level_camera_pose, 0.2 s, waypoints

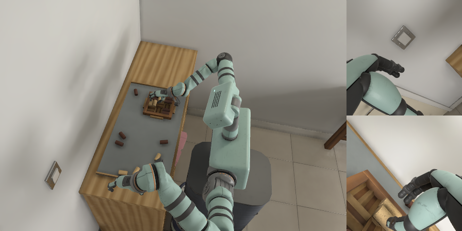R -27 1305 1100, -39 92 9, -91 -40 8, 34, tips 12 16 104, 18 63 106, 4 63 105. L -98 912 366, 0 100 0, 98 0 -18, 81, tips 13 10 103, 18 -89 104, 3 -90 105. Base. Camera 1367, 5 80 60, 100 -7 0
R493826525461592509409460508034t500500500i500500500m500500500 L476728342500600500598500482081t500500500i500500500m500500500 B500500500

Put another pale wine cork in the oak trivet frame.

R490823516463593504407463497034t500499500m500501500 L476728341
